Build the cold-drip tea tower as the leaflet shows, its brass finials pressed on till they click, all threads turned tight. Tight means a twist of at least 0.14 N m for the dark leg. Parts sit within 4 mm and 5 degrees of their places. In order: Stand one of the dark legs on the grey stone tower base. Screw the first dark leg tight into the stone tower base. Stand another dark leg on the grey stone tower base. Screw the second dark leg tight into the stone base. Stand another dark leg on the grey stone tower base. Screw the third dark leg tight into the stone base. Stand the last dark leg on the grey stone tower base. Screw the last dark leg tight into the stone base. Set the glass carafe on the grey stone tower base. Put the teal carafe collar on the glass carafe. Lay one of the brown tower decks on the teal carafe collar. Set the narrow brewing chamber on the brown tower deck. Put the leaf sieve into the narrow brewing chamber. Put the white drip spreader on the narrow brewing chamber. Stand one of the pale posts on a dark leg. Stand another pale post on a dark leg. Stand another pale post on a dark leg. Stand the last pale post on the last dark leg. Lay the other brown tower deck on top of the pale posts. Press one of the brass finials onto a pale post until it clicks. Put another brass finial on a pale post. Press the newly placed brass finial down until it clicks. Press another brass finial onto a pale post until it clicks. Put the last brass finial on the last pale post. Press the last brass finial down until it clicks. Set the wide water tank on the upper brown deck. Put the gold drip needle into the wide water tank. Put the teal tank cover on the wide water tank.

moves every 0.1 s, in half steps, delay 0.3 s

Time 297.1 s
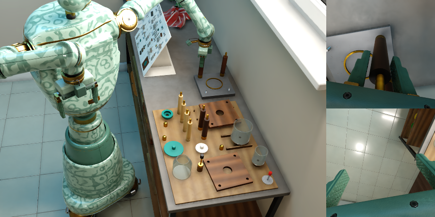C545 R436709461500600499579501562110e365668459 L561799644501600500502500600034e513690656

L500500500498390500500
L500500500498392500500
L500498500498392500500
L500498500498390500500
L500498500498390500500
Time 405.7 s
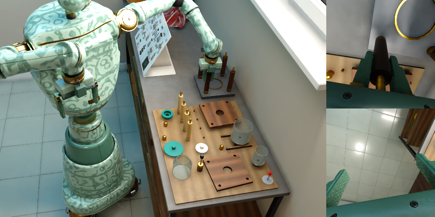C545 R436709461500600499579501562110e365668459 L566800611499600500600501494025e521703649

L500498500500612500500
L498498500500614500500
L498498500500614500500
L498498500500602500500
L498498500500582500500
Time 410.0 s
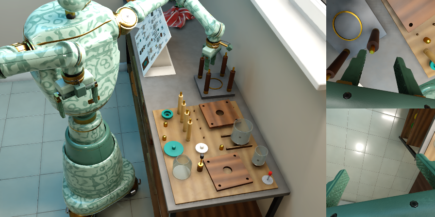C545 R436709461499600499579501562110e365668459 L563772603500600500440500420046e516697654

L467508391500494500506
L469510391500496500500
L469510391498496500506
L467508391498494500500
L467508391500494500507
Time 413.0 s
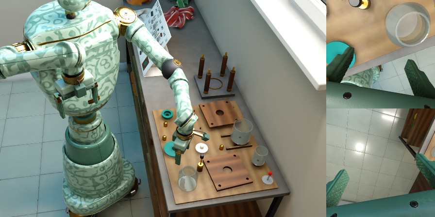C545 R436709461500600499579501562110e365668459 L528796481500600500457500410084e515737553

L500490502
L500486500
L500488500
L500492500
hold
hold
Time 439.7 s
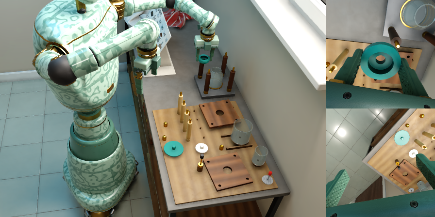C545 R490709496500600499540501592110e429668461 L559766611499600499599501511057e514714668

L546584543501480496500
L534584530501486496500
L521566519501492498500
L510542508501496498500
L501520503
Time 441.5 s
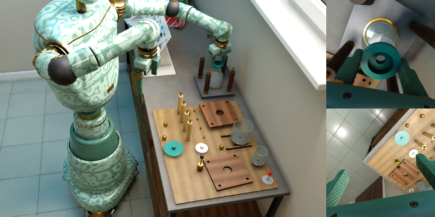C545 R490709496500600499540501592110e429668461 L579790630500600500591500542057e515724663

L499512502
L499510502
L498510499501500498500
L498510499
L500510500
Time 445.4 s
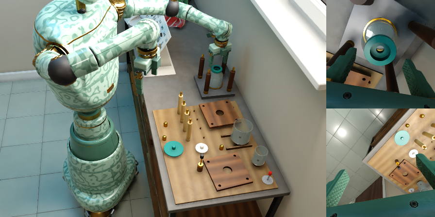C545 R490709496500600499540501592110e429668461 L579788630501600500591499542076e515724663

R500522500e501524496 Le502514507
R500528500e503528497 Le503516510
R499532502e504532495 Le503518510
R497536501e505538493 L497498501e502524511
R500538500e505540493 Le502524511
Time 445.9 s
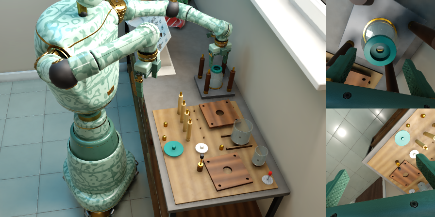C545 R491714496500600499540501592110e429674460 L579788630501600500591499542076e516727665

R500542500e505544493 Le505526510
R500544500e507544492 Le505526510
R498544499e506546489 Le505526508
R498544499e506546489 Le505526508
R497544501e507546492 Le506528507
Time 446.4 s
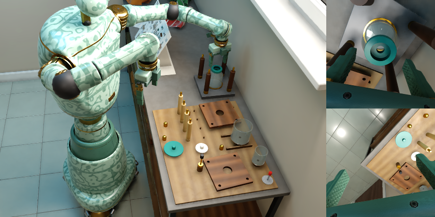C545 R491724496500600499540501592110e431685458 L579788630501600500591499542076e517733668

R499544502e507546492 Le506530507
R500540500e507546492 Le506528507
R498538499e508544490 Le507526505
R497534501e507540492 Le507524505
R497530501e507534492 L499500502e505522504
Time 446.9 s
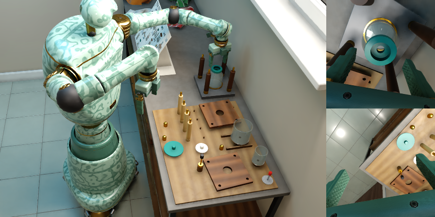C545 R491736496500600499540501592110e432697456 L579788631501600500591499542076e519740670

R497528501e507530494 Le506520502
R500522500e504524495 Le504514501
R497518501e504520495 L498502499
R497510501e503514497
R497506501
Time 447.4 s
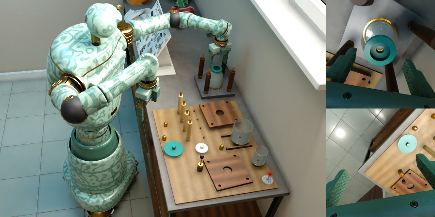C545 R491745496500600499540501592110e434705454 L579788631501600500591499542076e520746671

hold
hold
hold
L500490496498496499500
L498474489498490499500
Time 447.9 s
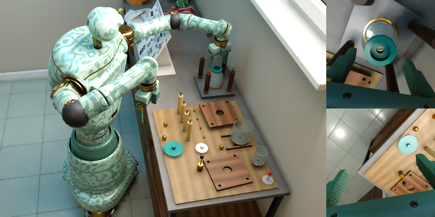C545 R490747496500600499540501592110e434707453 L579788631501600500591499542076e520746671

L497452480500482500500
L497440469499474502500
L498444461499466502500
L499460459500464500500
L497478458500462500500
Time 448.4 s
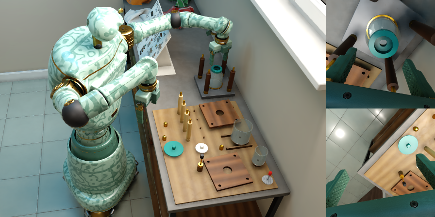C545 R490747496500600499540501592110e434707453 L579780626501600499585500553076e522742668

L497492456499462502503
L497506456499462502500
L497516456500464500500
L497526456500464500500
L497532456500462500500
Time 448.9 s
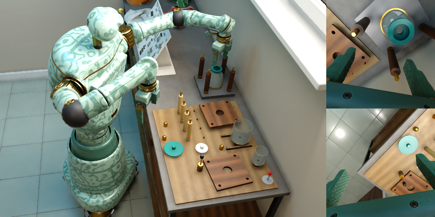C545 R490747496500600499540501592110e434707453 L579775615500600500562500578079e525737661

L497538456498462499500
L497542456498464499503
L497544456498464499500
L497544456500462500500
L496546454499462502500
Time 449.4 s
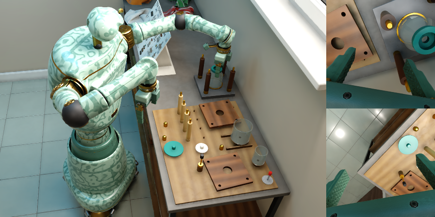C545 R490747496500600499540501592110e434707453 L578784604500600500533500595082e528739656

L497552456497464501500
L497560456498464499500
L497566456498464499500
L499566459500466500500
L498564465500470500500
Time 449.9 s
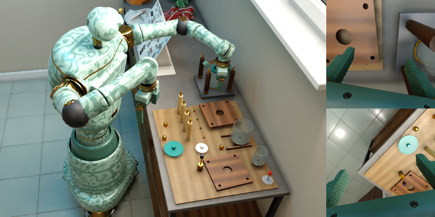C545 R490747496500600499540501592110e434707453 L578797592499600499499501600082e531743648

L497548473499478497500
L497528484499486497500
R497498501 L498512493498494499500
hold
hold
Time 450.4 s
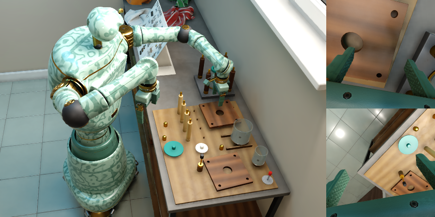C545 R491747496500600499540501592110e434707453 L577811584500600499476501597082e533749641

hold
L499510502
L499524502502500501500
L499540502
L500546500
L500540500
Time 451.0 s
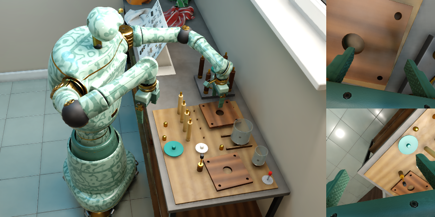C545 R490747496500600499540501592110e434707453 L577813584500600499475501597082e533751641

L500528500
hold
L497504501
hold
L499500502500500500470
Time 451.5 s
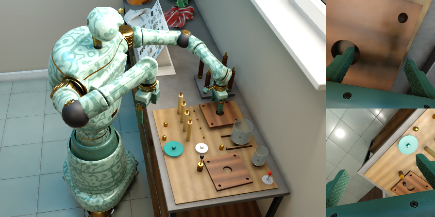C545 R490747496500600499540501592110e434707453 L577823584499600500475500597082e533755639

L500498500
hold
hold
hold
hold
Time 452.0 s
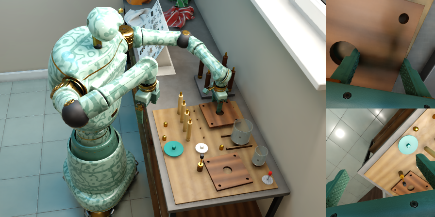C545 R490747496500600499540501592110e434707453 L577823584499600500475500597064e533755640

hold
hold
hold
L498498499
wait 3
L500486500
L499468502
L498440506
L496418511
L495402519
L494392528
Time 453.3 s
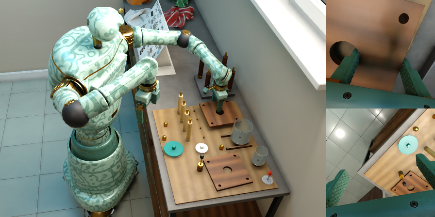C545 R491747496500600499540501592110e434707453 L577819584499600500475500597064e533752641

L492390533500502500500
L493390536
L493392536
L491392540500502500500
L487408557
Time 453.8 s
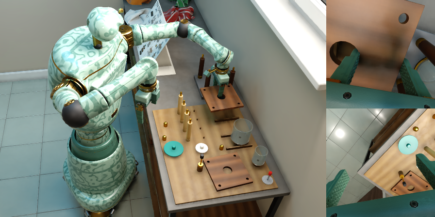C545 R490747496500600499540501592110e434707453 L576794590500600500476500597064e531739648

L484426575499504502500
L481456595499504502500
L480484604500504500500
L481508600500504500500
L484522586499504502500
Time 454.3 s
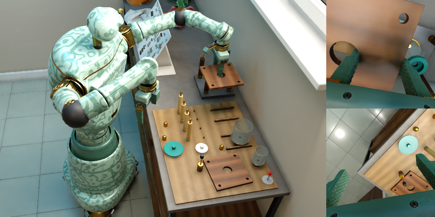C545 R490747496500600499540501592110e434707453 L573771605500600500478500598064e525730660

L489526558499504502500
L492522533
L495510513
hold
hold
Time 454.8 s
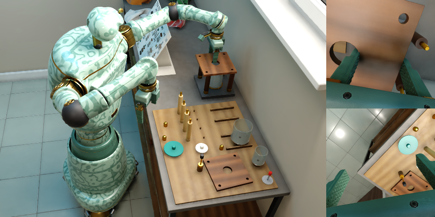C545 R490747496500600499540501592110e434707453 L570775626499600500482500598064e517735674

L503498508
L508500518498500499500
L514500537
L521500553
L524502560
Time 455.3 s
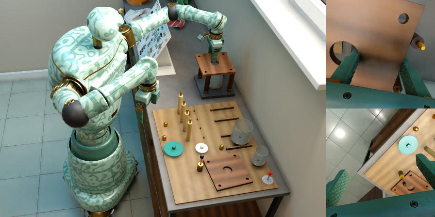C545 R490747496500600499540501592110e434707453 L571776629499600500482500598064e517736675

L524502556
L518500543
L511500528500500500500
L505504515
L500510504
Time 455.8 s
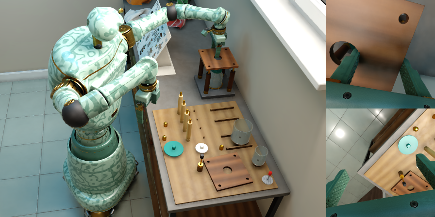C545 R490747496500600499540501592110e434707453 L576777642499600499482501598064e515738677

L500514500
L498512499
L498506499
hold
hold
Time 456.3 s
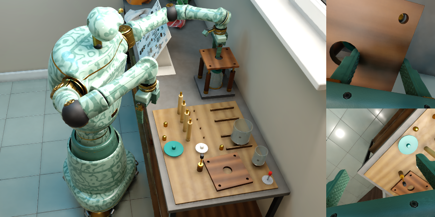C545 R490747496500600499540501592110e434707453 L577780644499600499482500598064e515739677

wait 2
L498498499
L498502499
L498508499
L498510499
L500510500
L500510500
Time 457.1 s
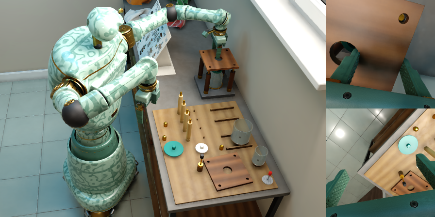C545 R490747496500600499540501592110e434707453 L577781643499600499482500598064e515739677

L498508499
L498508499
L498508499
L500510500
L500510500
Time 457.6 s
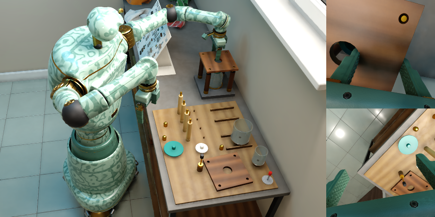C545 R490747496500600499540501592110e434707453 L577785643499600499482500598064e515740678

L499510502
L497508501
L498508499
L498506499
L498506499
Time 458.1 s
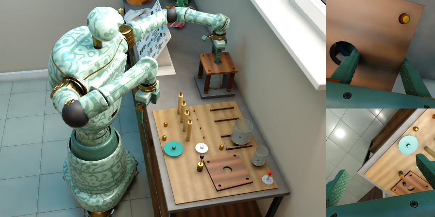C545 R490747496500600499540501592110e434707453 L577787644499600499482500598064e515741678

hold
L500498500
hold
hold
hold
hold
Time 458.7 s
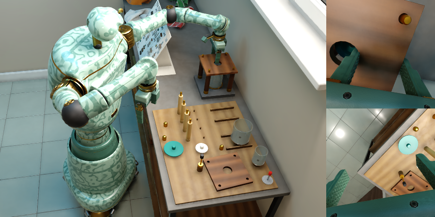C545 R490747496500600499540501592110e434707453 L577789643499600499482500598064e515742678

hold
L498498499500500500514
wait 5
L499488502
L499474502
L498454499
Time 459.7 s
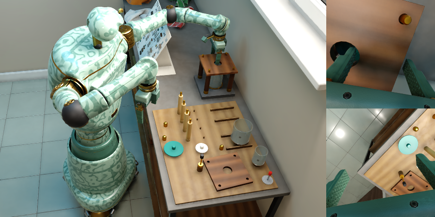C545 R490747496500600499540501592110e434707453 L577788643499600499482500598078e515742678

L498440499
L498446499
L498464499
L500482500
hold
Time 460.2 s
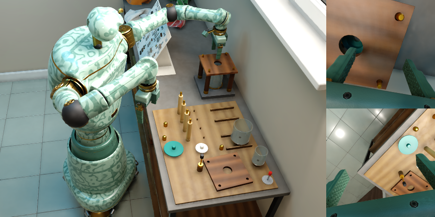C545 R490747496500600499540501592110e434707453 L577777643499600499482501598078e515738677

hold
hold
B501499499
B502498496
B505495492
B508493487
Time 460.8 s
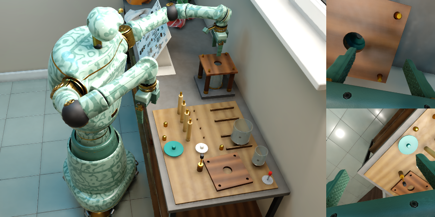C545 R490747496500600499540501592110e434707453 L577775643499600499482500598078e516737676

B511490483
B513487478
B515485475
B517483471
B519481468
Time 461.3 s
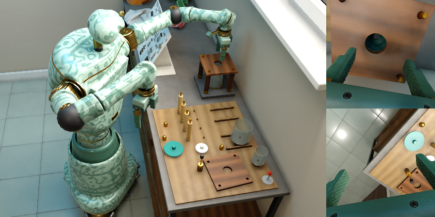C545 R488747487500600499545501589110e430707446 L583776629499600499487500599078e523737665

B521479464
L498498500 B523477462
B524476460
B524475458
B525475457
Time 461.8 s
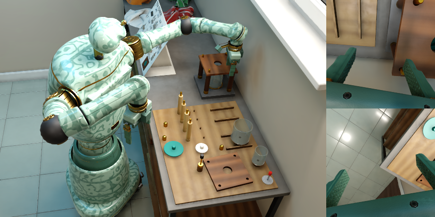C545 R481747464500600499555501583110e419707431 L592775594499600500499500600078e537737637

B526474457
B526474457
B525474457
B525475458
B524475459
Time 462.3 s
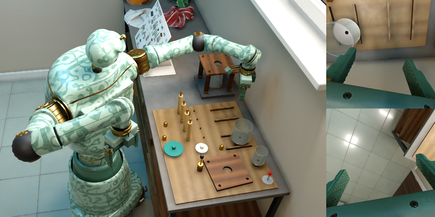C545 R469747437500600499567501574110e402707414 L598775549499600500515500599078e550737600

B523477461
B522478463
B520480466
B518482469
B516484473
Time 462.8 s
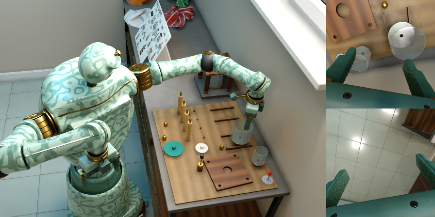C545 R453747414500600499577501563110e383707401 L597775505499600500529500596078e557737563

B514486476
B512488481
B509491485
B506494489
B504497494
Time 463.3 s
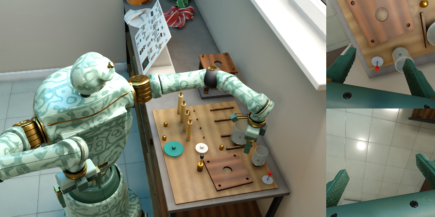C545 R441747400500600499583501556110e370707394 L593775477499600500538500593078e559737538

hold
hold
hold
hold
hold
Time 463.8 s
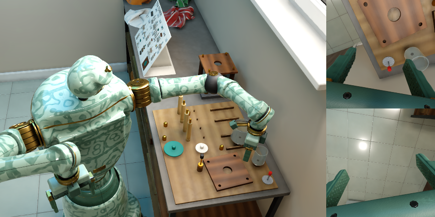C545 R438747397499600499584501554110e368707392 L592775471499600500540500592078e559737533

hold
L503502505500496500500
L507508513500490500500
L516516525500482500500
L523522536500474500504
L528528543500466498500
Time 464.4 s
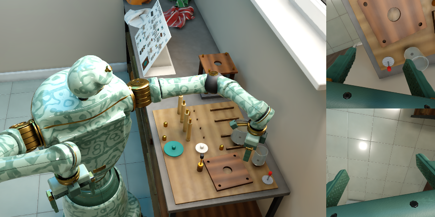C545 R438747397499600499584501554110e368707392 L592776472499600500538500593078e559738534

L531532546500464498506
L533534548500462500500
L535534547500462500500
L537536547500462498500
L542536550500462498500
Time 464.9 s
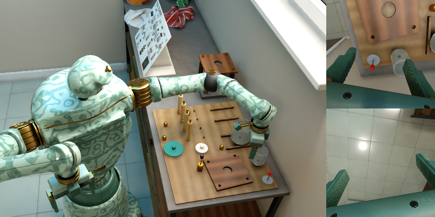C545 R438747397499600499584501554110e368707392 L599783482499600500512500599078e558741540

L551540546500468498500
L558540540500474500500
L547532526502484500500
L532520515502492498500
L513508505
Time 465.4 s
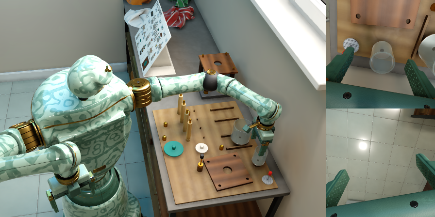C545 R438747397500600499584501554110e368707392 L611793494500600500480500598084e558744542

hold
hold
hold
L500506500
L500518500
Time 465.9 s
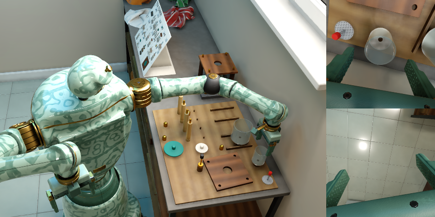C545 R438747397499600499584501554110e368707392 L617797496500600500474500597084e558744539

L498534500
L498544498
L500544500
L500536500
L498526500
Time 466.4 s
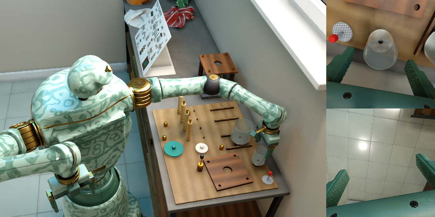C545 R438747397499600499584501554110e368707392 L617803496500600500474500597084e558746539

L498518500
L500510502
hold
hold
L498498500500500500462
